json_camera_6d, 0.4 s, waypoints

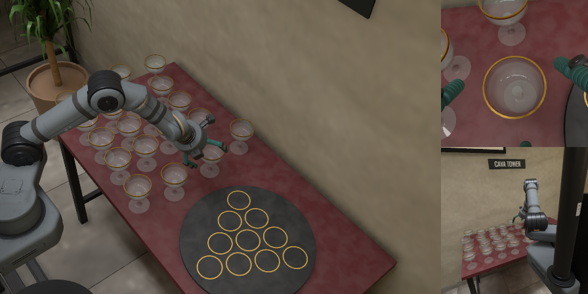R -46 10 1702, 30 24 92, 95 4 -32, 122. Base. Camera 1416, 8 -66 -75
{"arm": {"position": [-0.046, 0.010, 1.702], "rotation": [0.110, -0.970, 0.215, 0.946, 0.036, -0.321], "gripper": 0.122}, "base": [0.000, 0.000, 0.000]}

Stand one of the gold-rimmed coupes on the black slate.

{"arm": {"position": [-0.033, 0.017, 1.737], "rotation": [0.110, -0.971, 0.215, 0.945, 0.035, -0.325], "gripper": 0.102}, "base": [0.000, 0.000, 0.000]}
